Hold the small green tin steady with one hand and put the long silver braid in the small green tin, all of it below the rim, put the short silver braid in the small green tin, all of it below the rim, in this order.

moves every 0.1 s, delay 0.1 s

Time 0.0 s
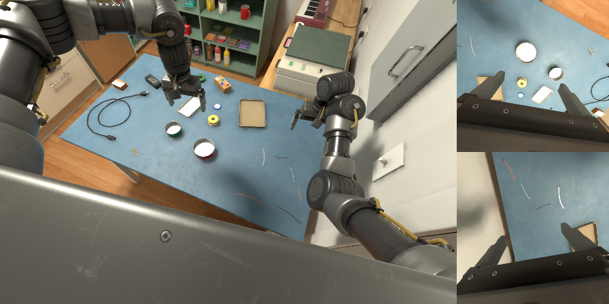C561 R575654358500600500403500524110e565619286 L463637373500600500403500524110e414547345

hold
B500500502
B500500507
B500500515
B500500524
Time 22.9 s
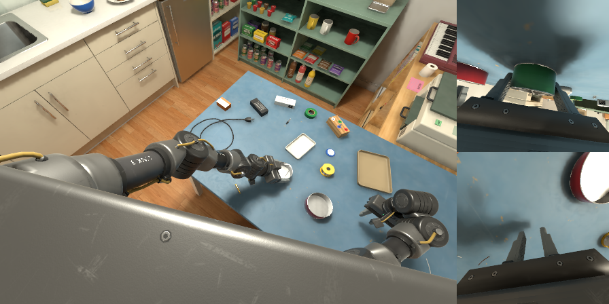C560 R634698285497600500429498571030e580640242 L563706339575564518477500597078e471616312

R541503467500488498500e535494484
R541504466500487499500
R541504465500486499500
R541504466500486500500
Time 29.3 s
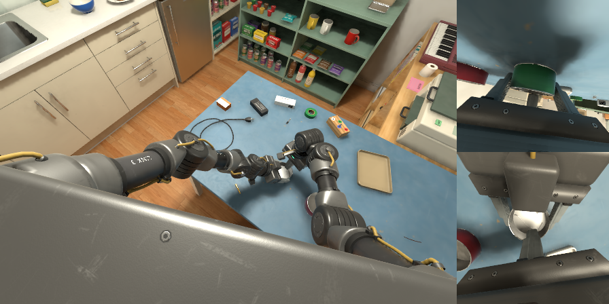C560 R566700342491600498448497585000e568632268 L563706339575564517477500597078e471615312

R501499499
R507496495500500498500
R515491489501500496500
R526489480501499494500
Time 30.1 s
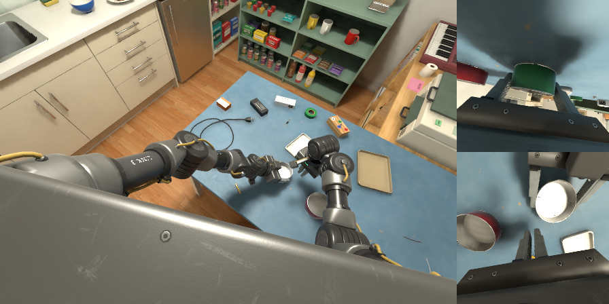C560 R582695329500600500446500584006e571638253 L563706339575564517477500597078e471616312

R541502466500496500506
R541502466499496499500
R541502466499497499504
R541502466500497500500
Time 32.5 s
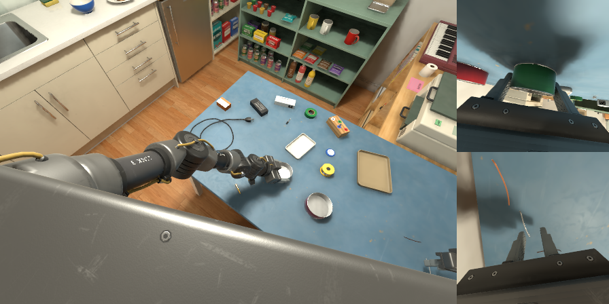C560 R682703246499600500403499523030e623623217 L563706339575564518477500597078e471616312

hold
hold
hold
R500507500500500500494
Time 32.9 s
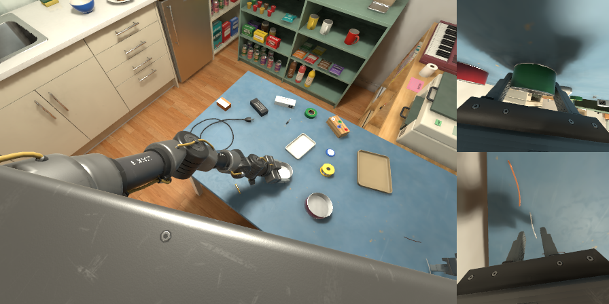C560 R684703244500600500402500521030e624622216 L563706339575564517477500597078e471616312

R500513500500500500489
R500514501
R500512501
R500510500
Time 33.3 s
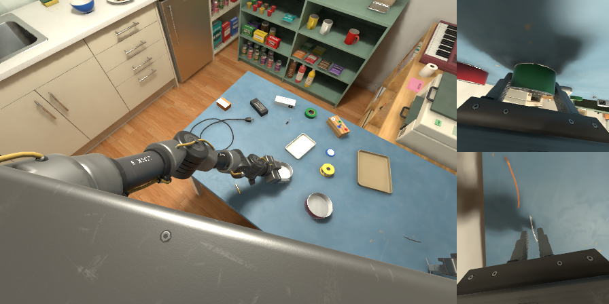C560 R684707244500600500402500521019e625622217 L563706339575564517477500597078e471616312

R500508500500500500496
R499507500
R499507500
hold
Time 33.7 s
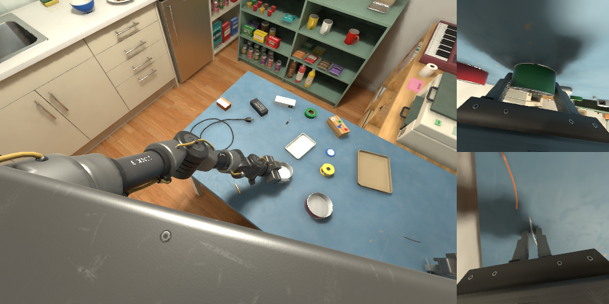C560 R684711244500600500402500521015e625621218 L563706339575564517477500597078e471616312

hold
hold
R500502500500500500485
hold
hold
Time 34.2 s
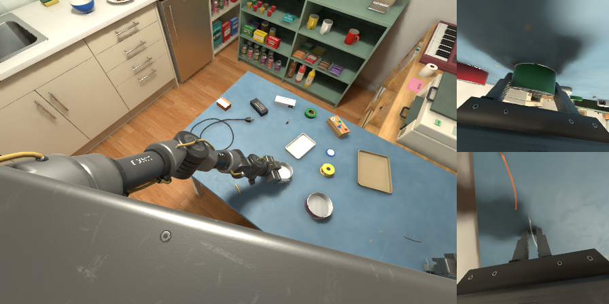C560 R684711244500600500402500520012e626621218 L564706339575564517477500597078e471616312

R501502500
R500500501500501500500
R498492503500503500500
R493482506500505500500
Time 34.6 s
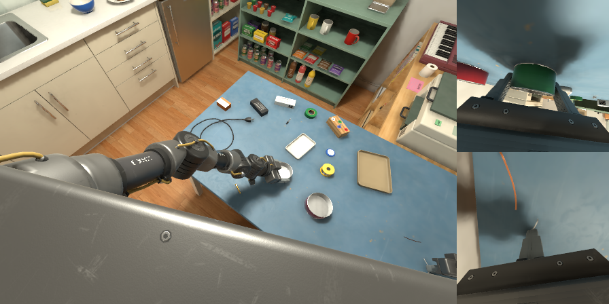C560 R684711244500600500402500521000e626621218 L564706339575564517477500597078e471616312

R485471512500508500500
R476466519500512500500
R467474525500515500500
R461486530500516500500
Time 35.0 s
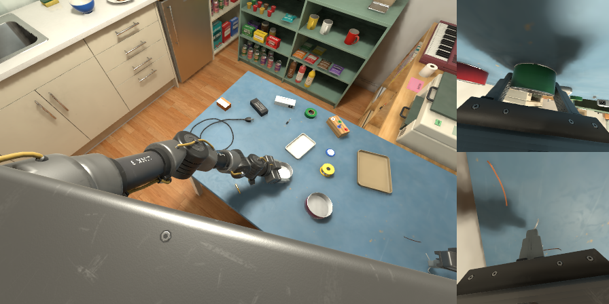C560 R677699250501600500406500535000e613630223 L563706339575564517477500597078e471616312

R457494534499516501500
R456497535499516501500
R455497535500516501500
R456497535500515501500
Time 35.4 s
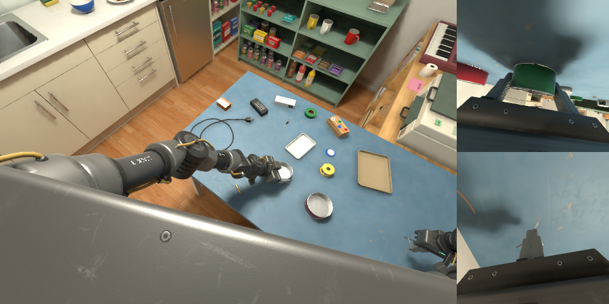C560 R659696264500600500417500556000e595637236 L563706339575564517477500597078e471616312

R456497536499514501500
R456498535499513501500
R457498534499511502500
R457499534499510503500
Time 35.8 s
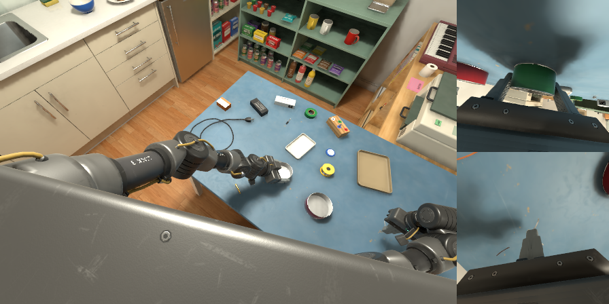C560 R640695279499600499430500571000e580640243 L563706339575564517477500597078e471616312

R456499534499508504500
R455499534499506504500e478498517
R456499534499505505500e481497518
R456499534498504506500
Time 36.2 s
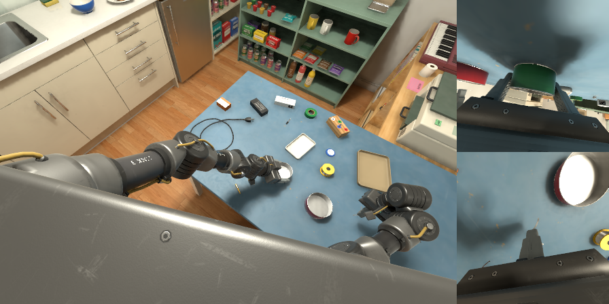C560 R624694291494600498438498578000e572640247 L563706339575564517477500597078e471616312

R456499534498503506500
R456499534499502506500
R456500534499502506500
R456499535498503506500
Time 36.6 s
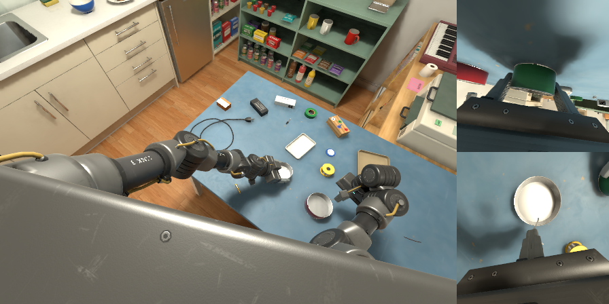C560 R603694307485599496442495581000e565638255 L563706339575564517477500597078e471616312

R455499534498503506500
R456499534499503506500
R456499534499502506500
R456499534499502506500
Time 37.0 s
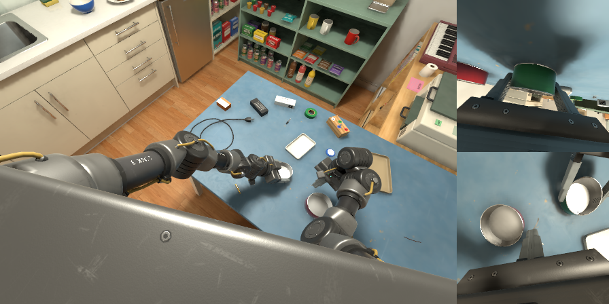C560 R586694320477597494446493584000e562635261 L563706339575564517477500597078e471616312

R456500533499502505500
R457501532499502504500
R467501524
R476501516500501502500
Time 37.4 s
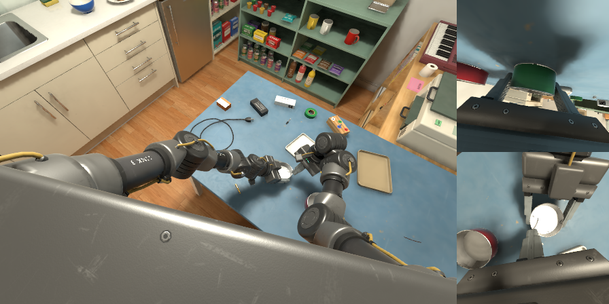C560 R568694334470595492449491585000e560631268 L563706339575564517477500597078e471616312

R488502508
R496501503
hold
hold
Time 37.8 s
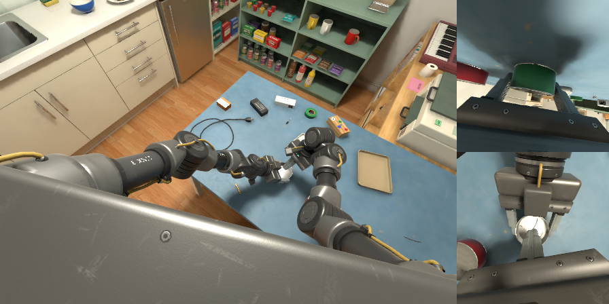C560 R561694339469595492450490586000e560630271 L563706339575564517477500597078e471616312

R501506499e507500501
R501512499499500499500
R501516498
R500517499499499500500
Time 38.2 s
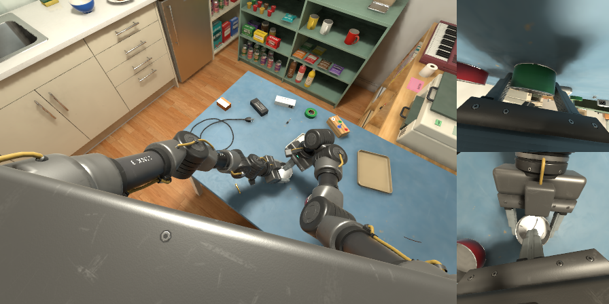C560 R561697338470595492449491586000e563630272 L563706339575564517477500597078e471615312

R500518499
R500517500499500500500
R501517499
R500514499500500500513
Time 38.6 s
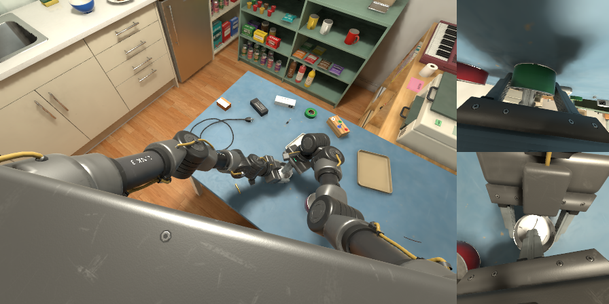C560 R561705338470595490449493586000e568629273 L563706339575564517477500597078e471615312

R501509499
hold
R500500501
R500498501
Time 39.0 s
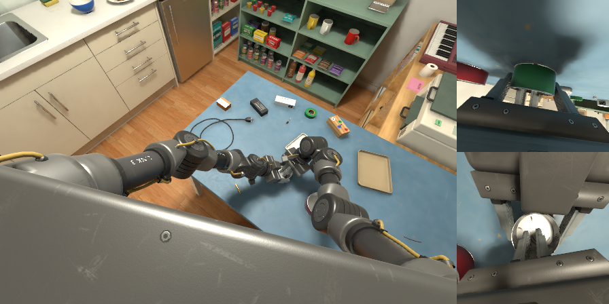C560 R562708337470595490449493586013e569628274 L563706339575564517477500597078e471616312

R501493501
R503486501
R506477502
R508471502
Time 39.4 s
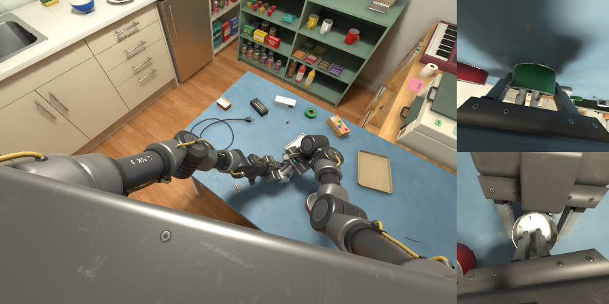C560 R562705338469595490449492586013e568629273 L563706339575564517477500597078e471615312

R507474502
R505482501
R503490500
hold
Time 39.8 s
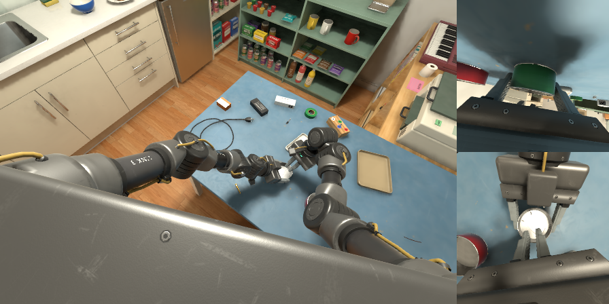C560 R565694339469595491449492586013e563629273 L564706339575564517477500597078e471615312

hold
hold
L500500500
hold
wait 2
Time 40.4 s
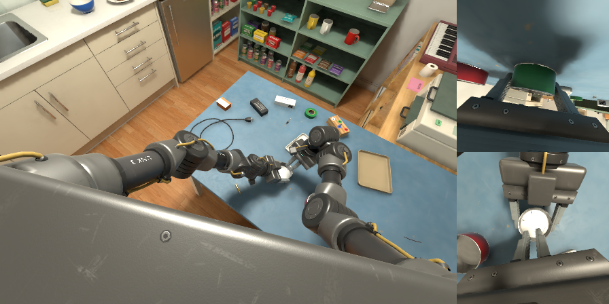C561 R565694338469595490449493586013e563629273 L563706339575564517477500597078e471615312

R503494500501500498510 L500500500500500500520
R507488501502500495527
R509483501502500492500
R511480500503500490526
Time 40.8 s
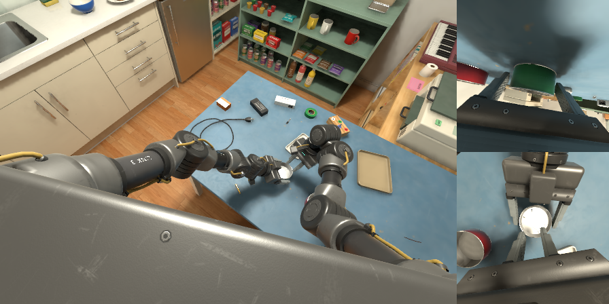C561 R568689339476597492448494585040e561630272 L563706339575564517477500597098e471615312

R512479500503500490500
R512479500503500490518 L499499500500500500505
R512478501503500491500 L496494499
R512479500503500491512 L491489498500500500507
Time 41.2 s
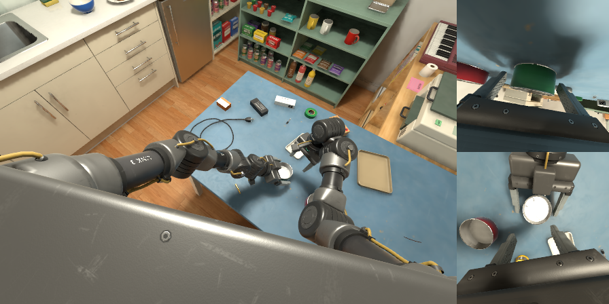C560 R573680339490599497448497585072e560631269 L563705339575564517477500597103e469615313

R510482500502500491500 L486482497
R507486501502500493500 L484477496500500500500
R505492501 L482472496
R502497500 L481469495500500500500e471478526
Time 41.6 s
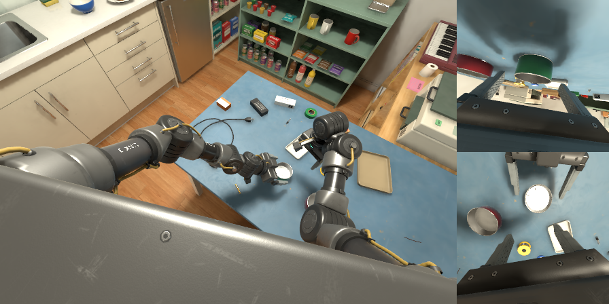C561 R576674339500600500448500585082e562632267 L556696337574564518477500597110e458609323

L480464496
L480464495
L483471496
L489481497
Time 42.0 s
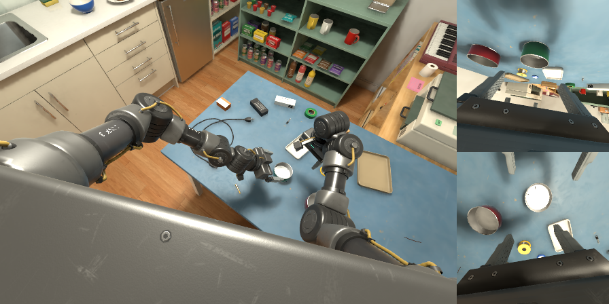C561 R576674339499600500448500585082e561632268 L548682335574564518476500597110e445600332

L496490499
hold
hold
hold
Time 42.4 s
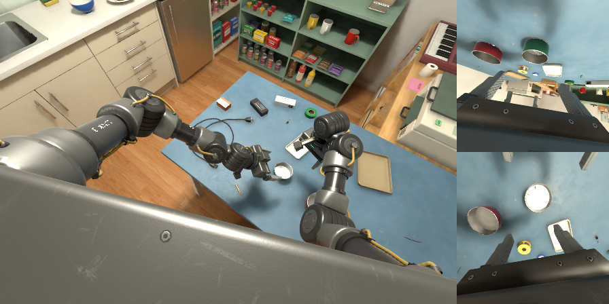C561 R576674339499600500448500585082e561632268 L547680335574564518477500597110e443598333

hold
hold
hold
hold
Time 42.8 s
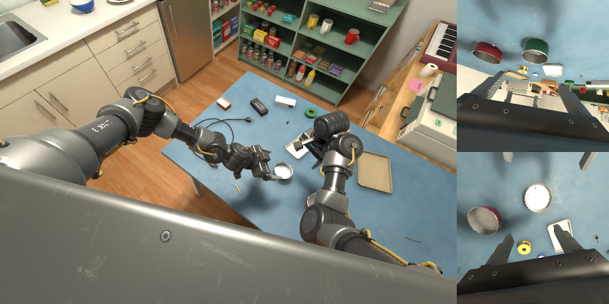C561 R576674339499600500448500585082e561632268 L547680335574564518477500597110e444599334

hold
hold
hold
hold
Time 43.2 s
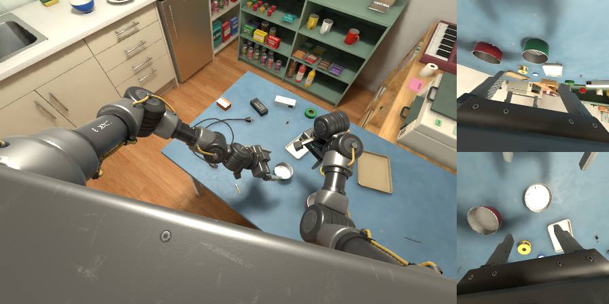C561 R576674339499600500448500585082e561632268 L547680335574564518477500597110e444599333

hold
hold
hold
hold
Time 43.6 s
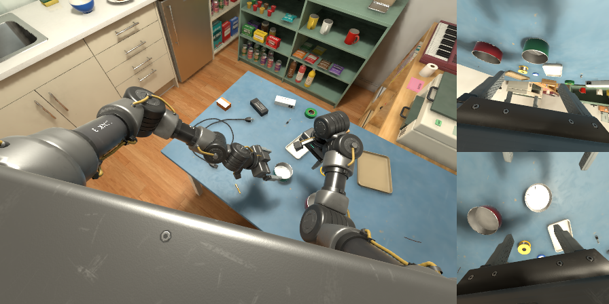C561 R576674339499600500448500585082e561632268 L547680335574564518477500597110e444599333

done
